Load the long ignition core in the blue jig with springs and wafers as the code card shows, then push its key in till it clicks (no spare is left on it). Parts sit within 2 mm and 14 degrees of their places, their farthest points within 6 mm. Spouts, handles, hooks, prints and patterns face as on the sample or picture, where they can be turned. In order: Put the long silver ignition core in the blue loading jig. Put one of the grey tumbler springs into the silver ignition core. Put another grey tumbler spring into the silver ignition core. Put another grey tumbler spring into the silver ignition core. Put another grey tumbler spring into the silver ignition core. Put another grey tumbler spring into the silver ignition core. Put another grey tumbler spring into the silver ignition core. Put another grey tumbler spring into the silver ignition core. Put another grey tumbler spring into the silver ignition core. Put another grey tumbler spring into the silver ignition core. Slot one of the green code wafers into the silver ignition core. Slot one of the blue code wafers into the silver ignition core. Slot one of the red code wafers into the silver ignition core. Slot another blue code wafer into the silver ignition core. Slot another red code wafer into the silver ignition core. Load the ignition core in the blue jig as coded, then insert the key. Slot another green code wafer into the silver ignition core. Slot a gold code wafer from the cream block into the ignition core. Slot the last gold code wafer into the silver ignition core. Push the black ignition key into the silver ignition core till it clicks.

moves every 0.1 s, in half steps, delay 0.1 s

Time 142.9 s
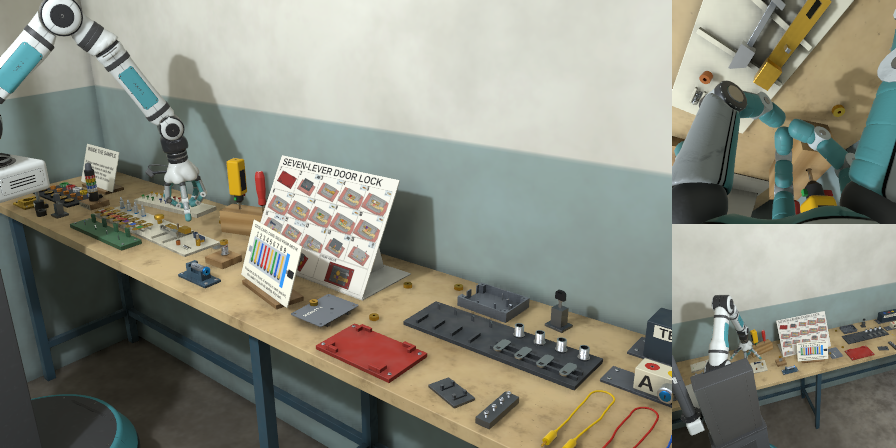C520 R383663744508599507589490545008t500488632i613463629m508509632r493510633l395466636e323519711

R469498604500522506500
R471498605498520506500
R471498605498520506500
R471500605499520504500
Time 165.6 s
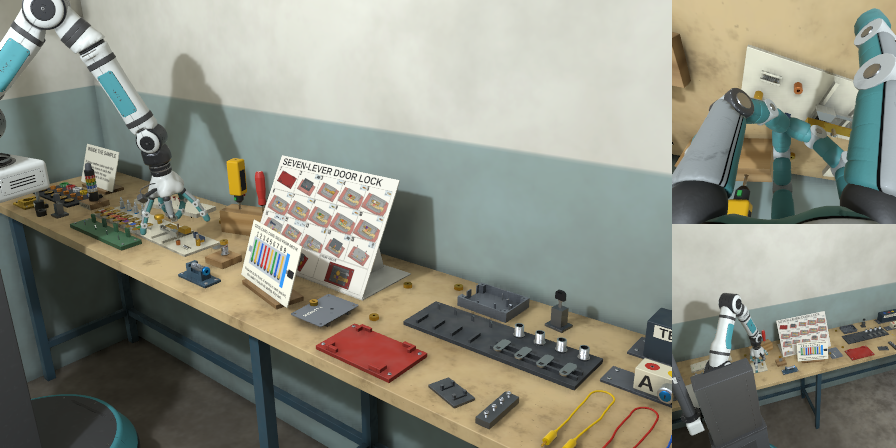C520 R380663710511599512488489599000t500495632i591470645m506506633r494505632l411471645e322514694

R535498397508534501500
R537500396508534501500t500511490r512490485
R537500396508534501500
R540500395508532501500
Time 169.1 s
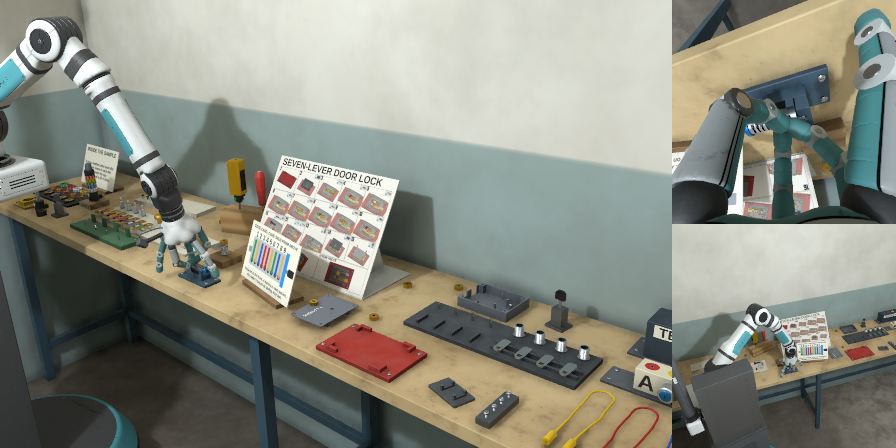C520 R401675659518597518541476588000t500495631i591470645m506506633r495505632l411471645e335530664

R496494499
R499498497
R501502498
R500504500
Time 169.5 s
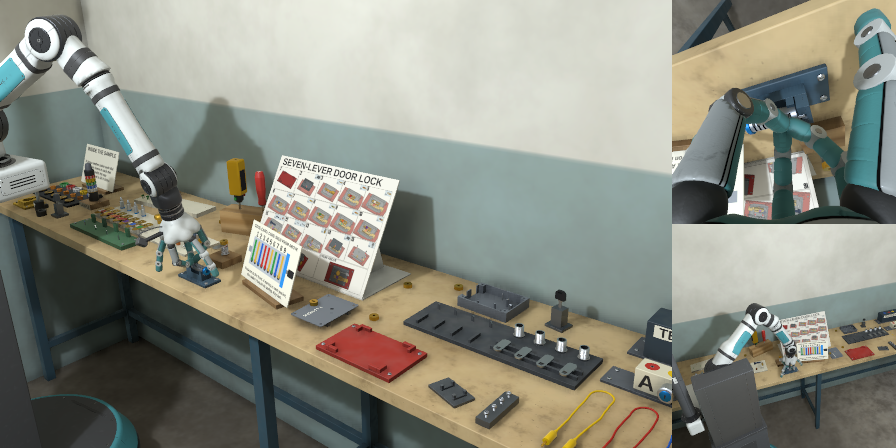C520 R401675659518597518541476588000t500495631i591470645m506506633r495505632l411471645e335530664

R499504502
R500504504
R500504504
R499504502
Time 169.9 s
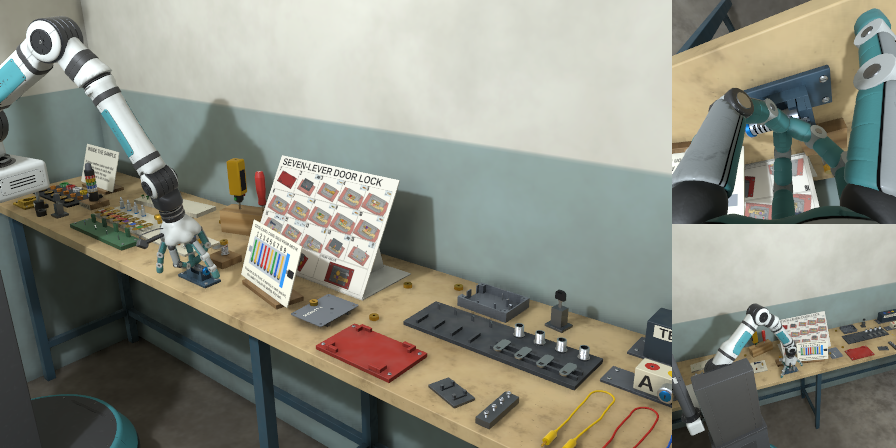C520 R401676659518597518541476588000t500495631i591470645m506506633r495505632l411471645e336531664

Rt501510492r510486481
hold
hold
hold
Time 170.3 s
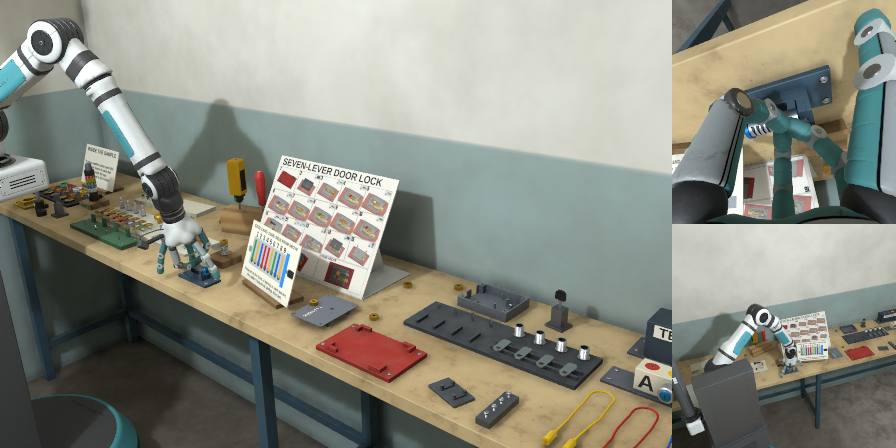C520 R401677659518597518541476588000t500495631i591470645m506506633r494505632l411471645e336531664

hold
hold
hold
Rt500507494m494495495r508489487
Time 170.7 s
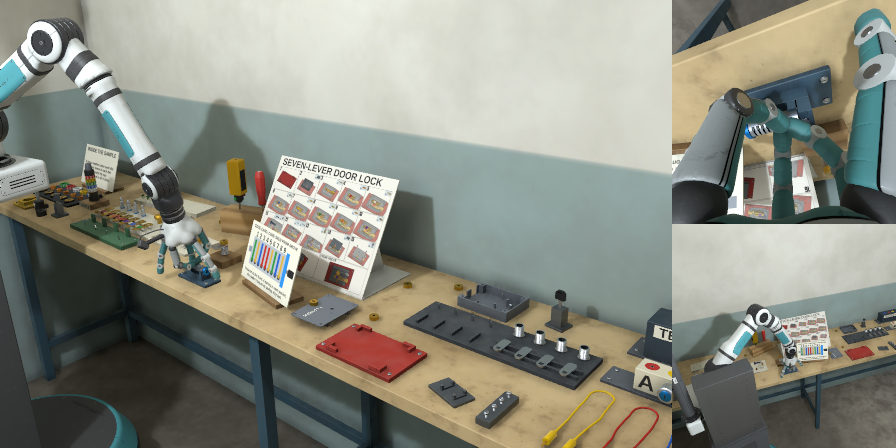C520 R401677659518597519541476588000t500495631i591470645m506506633r494505632l411471645e336531664

Rt500502498m498498498r503496495
Rt500499500m500501500r500501500
R497498501
Rt500499500m501501500r499501500
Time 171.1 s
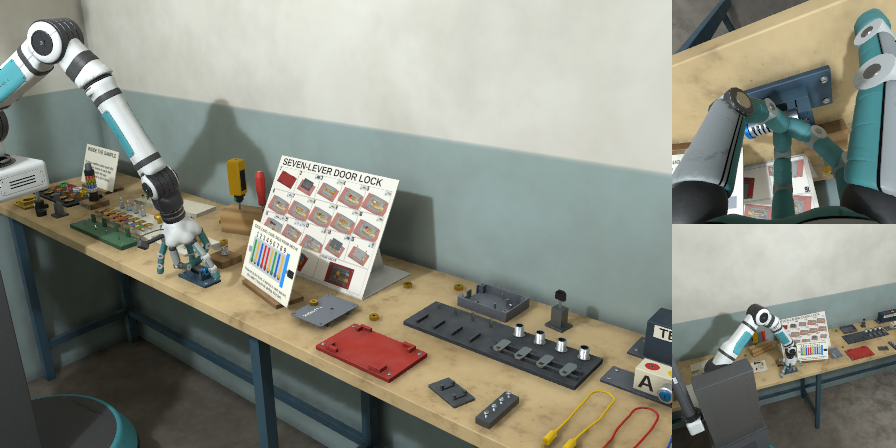C520 R401677659518597519541476588000t500494631i591470645m506506633r494505632l411471645e336531664

Rt500498500m501502500r499501500
Rt500495500i506498496m502503500r498503500l493498497
Rt500495501i513496492l487496492
Ri516495489m500502500r500503501l486495491
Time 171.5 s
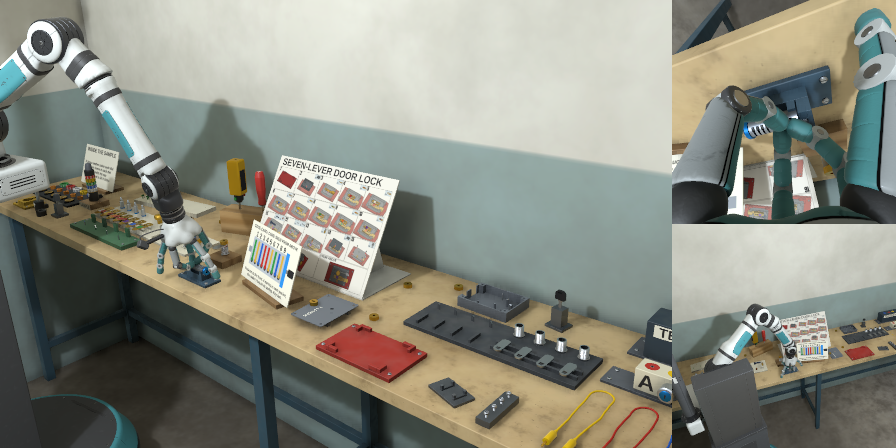C520 R401677659518597518541476588003t500492631i592470644m507508633r493507632l409470645e336531664

Ri513496491l488496491
R498496499i510497492l489496492
R499490497l492497493
R500482494i503499497l495498495
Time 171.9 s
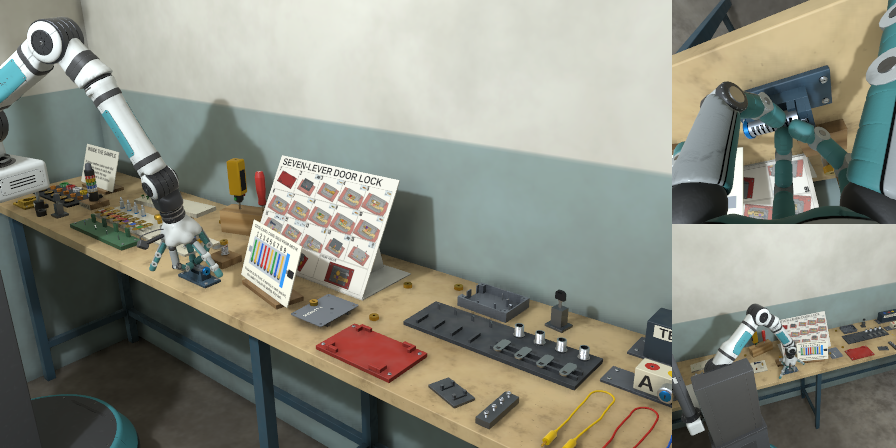C520 R401676659518597518541476588008t500489632i610464632m507510633r493509633l393465634e336531664

R508474490
R519472486i503499497l498500498
R521476485l498500498
R520482487
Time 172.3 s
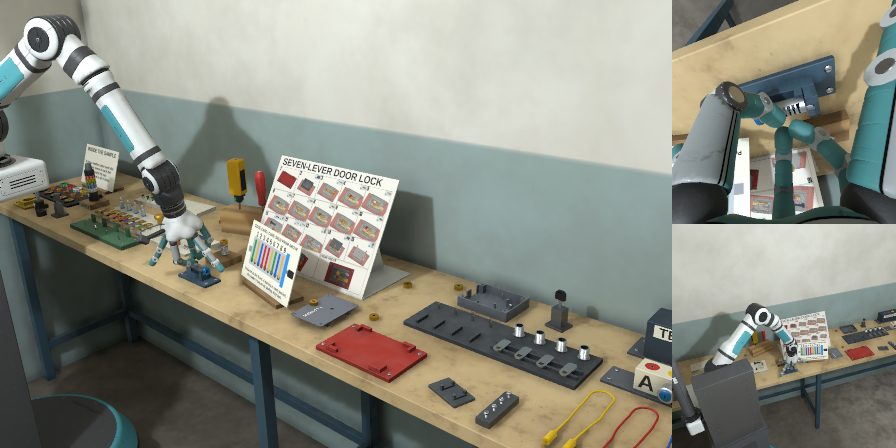C520 R403672657518597518541476588008t500489632i611464631m507510633r493509633l392465633e334529664

R517486490l495498495
R512490492
hold
R500496500
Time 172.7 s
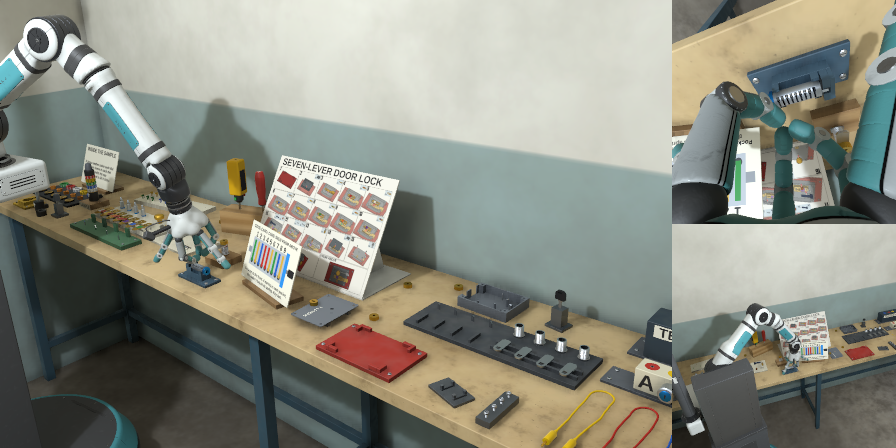C520 R407669654518597518541476588008t500489632i612464630m507510633r493509633l392465633e334530663

Rl498499498
hold
R497496501
R495488507
R491478518500498500500l496499496
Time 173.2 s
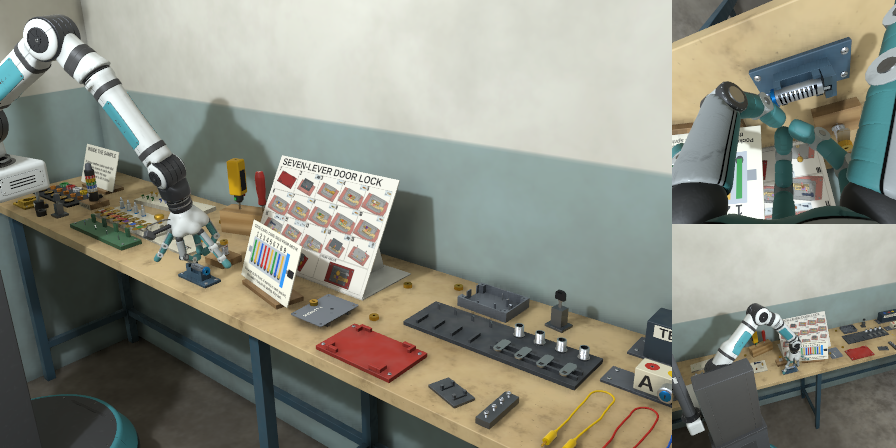C520 R408668654518597518541476588008t500489632i612464630m507510633r493509633l392464633e334530663

R483478538498494499500
R475482557496488499500
R468486575496482499500
R463490588494478500500
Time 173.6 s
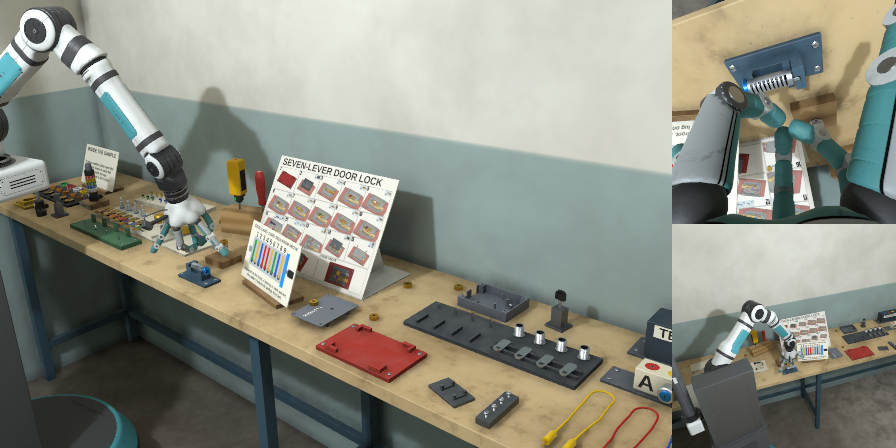C520 R404664664518597518536477591008t500489632i612464630m507510633r493509633l392464633e332525668

R459494598492474499500
R457496601492472499500
R457496601492470499500
R457498601492468499500
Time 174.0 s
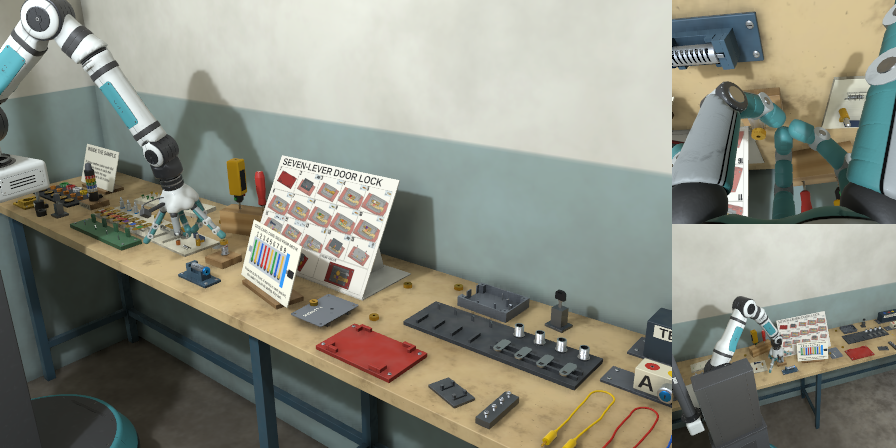C520 R396663682515598515520482596008t500489632i612464630m507510633r493509633l392465633e328519679

R457498601492466499500
R457498601494464500500
R458498600494464500500
R461498597492466499500
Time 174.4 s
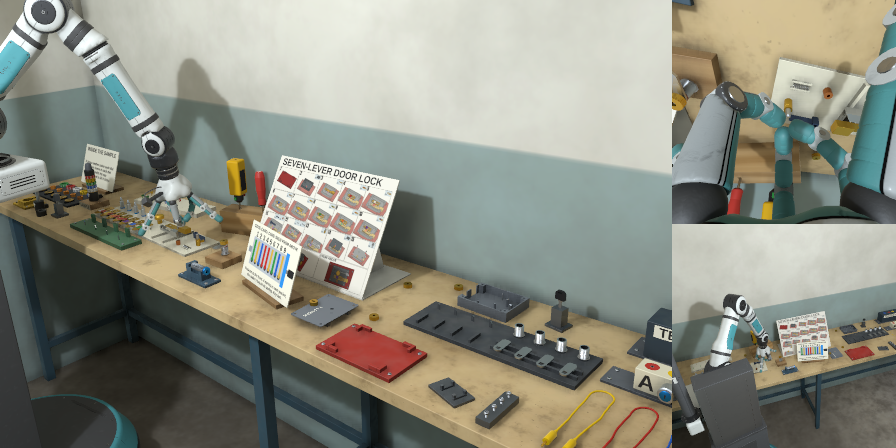C520 R386663707512598512491489599008t500489632i612464630m507510633r493509633l392465633e325516691

R462498595493464501500
R464498595493464501500
R466498596493464501500
R470498598494464500500
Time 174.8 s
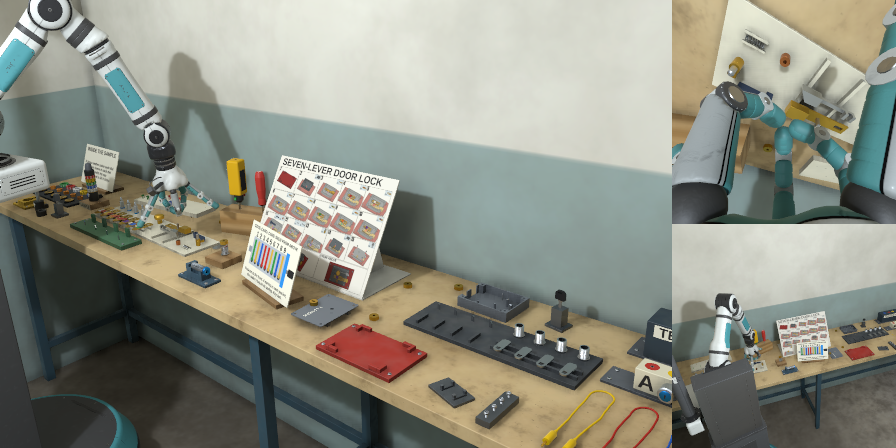C520 R378663728509599509465495594008t500489632i612464630m507510633r493509633l392465633e321515703

R471498598495464502500
R473498599495464502500
R475498600495464502500
R476500603495466502500
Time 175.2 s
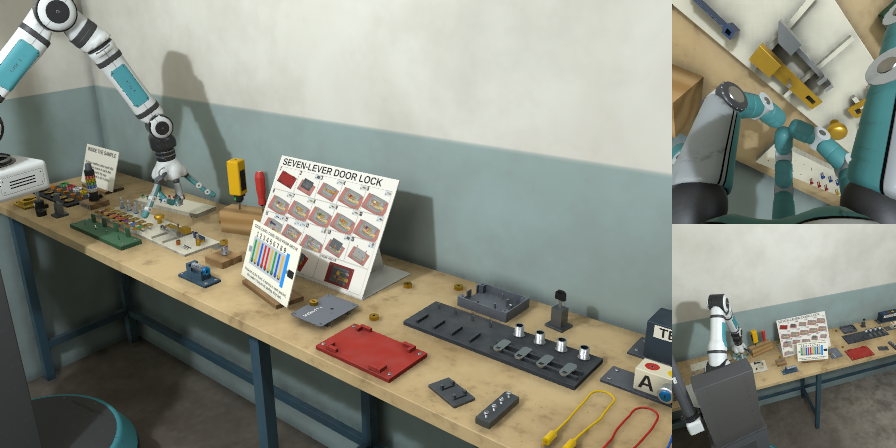C520 R372663750506600506441499581008t500489632i612464630m507510633r493509633l392465633e319517715

R477498605497466503500
R477498605497466503500
R477500605497468503500
R479504606497470503500
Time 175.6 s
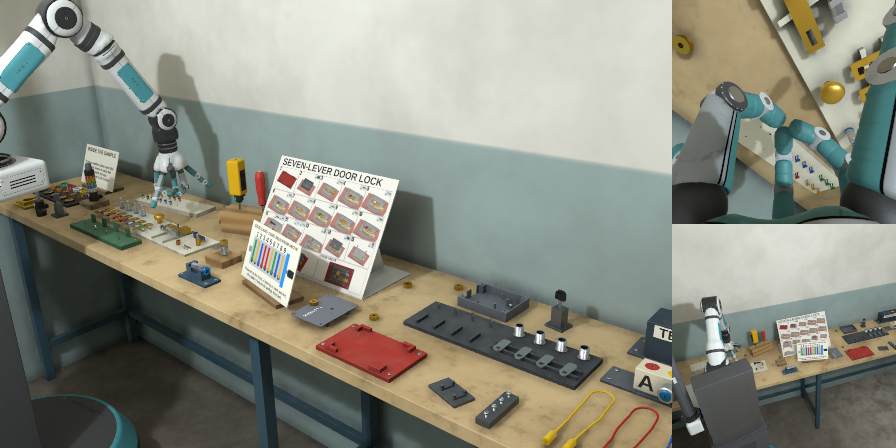C520 R367663773503600503422501563008t500489632i612464630m507510633r493509633l392465633e316522727

R479508601497472503500
R480512593499476502500
R483520579499480502500
R487526566499484502500
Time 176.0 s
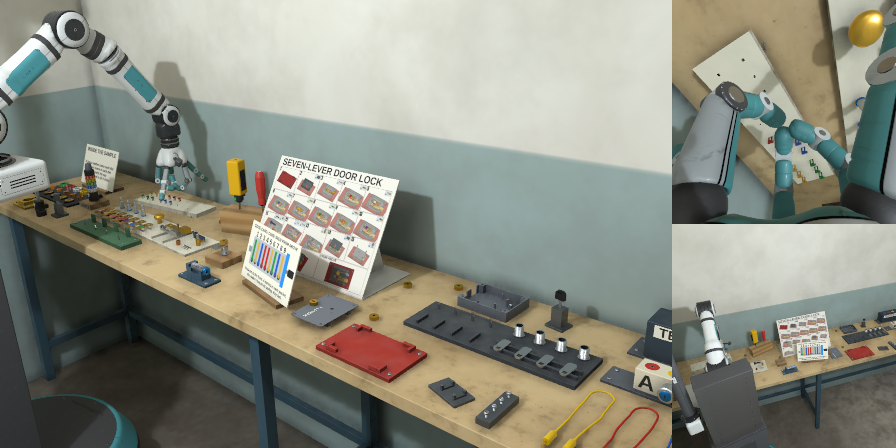C520 R363666794501600500411501547008t500489632i612464630m507510633r493509633l392465633e315530738

R490532546
R494534530502496501500
R496530516
R500522506
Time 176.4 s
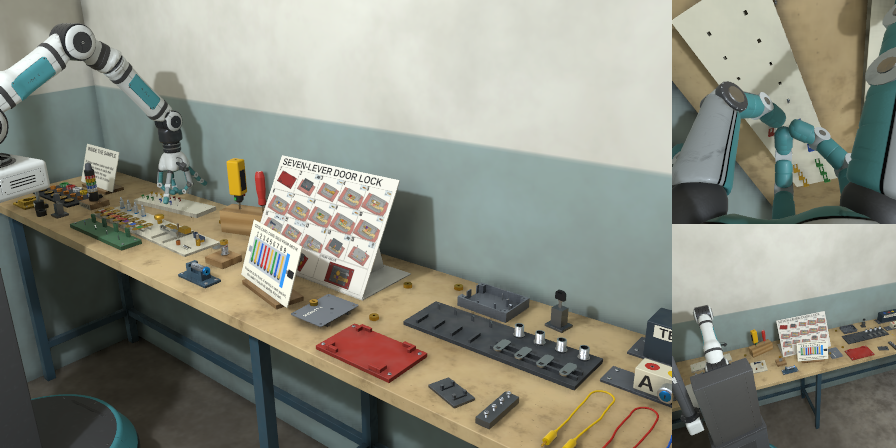C520 R361673804500600499409500541008t500489632i612464630m507510633r493509633l392465633e315539746

R500512500
hold
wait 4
R501498496
hold
